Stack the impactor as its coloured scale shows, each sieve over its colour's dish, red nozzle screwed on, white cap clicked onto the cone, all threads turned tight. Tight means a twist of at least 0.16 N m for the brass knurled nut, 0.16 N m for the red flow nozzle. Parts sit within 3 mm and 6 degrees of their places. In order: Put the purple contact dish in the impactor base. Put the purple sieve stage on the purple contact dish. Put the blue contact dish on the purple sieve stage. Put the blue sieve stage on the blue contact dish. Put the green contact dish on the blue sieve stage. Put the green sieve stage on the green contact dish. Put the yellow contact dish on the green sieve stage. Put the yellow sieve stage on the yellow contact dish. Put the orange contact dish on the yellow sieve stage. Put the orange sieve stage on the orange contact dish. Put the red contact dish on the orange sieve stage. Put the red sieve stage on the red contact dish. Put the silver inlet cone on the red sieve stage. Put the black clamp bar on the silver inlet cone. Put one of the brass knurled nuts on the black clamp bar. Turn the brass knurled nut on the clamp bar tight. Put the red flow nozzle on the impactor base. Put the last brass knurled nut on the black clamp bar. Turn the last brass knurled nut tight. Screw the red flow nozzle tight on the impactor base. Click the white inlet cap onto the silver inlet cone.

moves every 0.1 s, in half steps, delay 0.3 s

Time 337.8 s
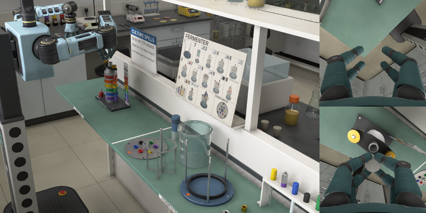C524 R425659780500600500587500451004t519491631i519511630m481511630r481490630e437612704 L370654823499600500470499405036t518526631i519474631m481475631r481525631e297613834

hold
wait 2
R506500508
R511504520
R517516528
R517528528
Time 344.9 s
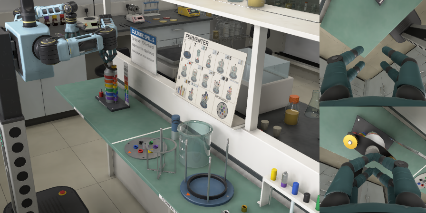C524 R427664781500600501587500451000t519497629i519507630m481504631r481495631e437615705 L371654823499600500470499405036t518526631i519474631m481475631r481525631e297613835

hold
R500486494t500521487m500467474r500534474
R500472489t500509494i500480487m500480486r500520486
R503456463t500483502i500509500m500510499r500490499
R507450434t500470503i500531502m500533501r500468501e527474442
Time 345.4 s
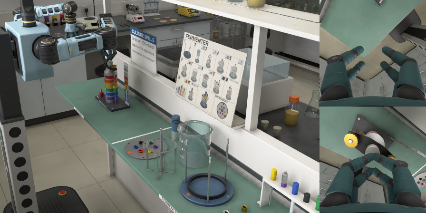C524 R427663781500600500587500451000t519497629i519507630m481504631r481495631e437614705 L371654823499600500470500405036t518526631i519474631m481475631r481525631e297613835

R514460398t500467502i500534502m500535501r500466501
R520474370t500477500m500527501
R522488353i500512499r500487499
R521494346m500504500r500496500
R520498344i500501500r500499500
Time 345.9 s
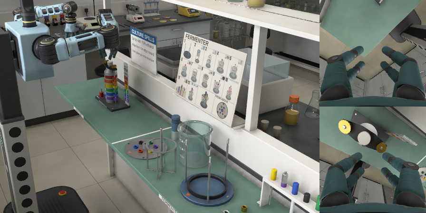C524 R428655770500600501587500451049t519467632i519532632m481532632r481468632e441611697 L371654823499600500470499405036t518526631i519474631m481475631r481525631e297613835

R520500344t500501500
R520500344
R521500346i500499500m500499500r500501500
R518500357
R515500374
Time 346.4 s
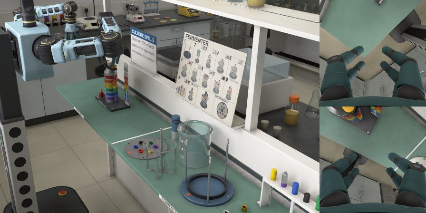C524 R433654739500600501587501451062t519461631i519539631m481539631r481461631e447612667 L371654823499600500470499405036t518526631i519474631m481475631r481525631e297613834

R513500402
R510500431
R506500460
hold
hold
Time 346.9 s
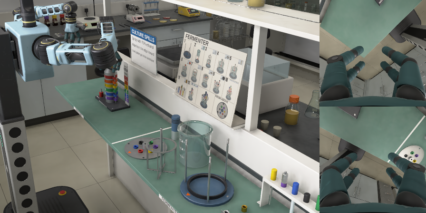C524 R437654713500600501587501451061t519461631i519538631m481538631r481462631e441615640 L371654823499600500470499405036t518526631i519474631m481475631r481525631e297613835

R497500497
hold
hold
hold
hold
hold
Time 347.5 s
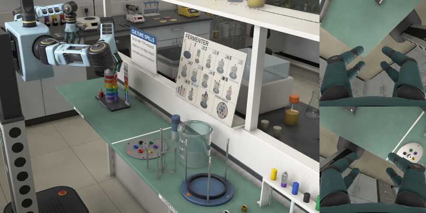C524 R438654710500600500587500451061t519461631i519538631m481538631r481462631e439616635 L371654823499600500470500405036t518526631i519474631m481475631r481525631e297613835

hold
hold
hold
hold
hold
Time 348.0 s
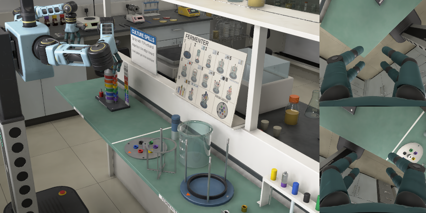C524 R438654710500600500587500451061t519461631i519538631m481538631r481462631e439616635 L371654823499600500470500405036t518526631i519474631m481475631r481525631e297613835

hold
hold
hold
hold
hold
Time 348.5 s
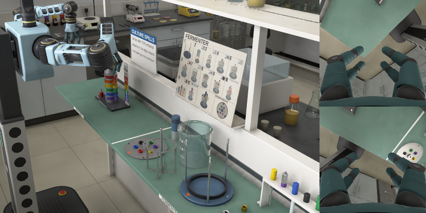C524 R438654710500600500587500451061t519461631i519538631m481538631r481462631e439616635 L371654823499600500470500405036t518526631i519474631m481475631r481525631e297613835

done
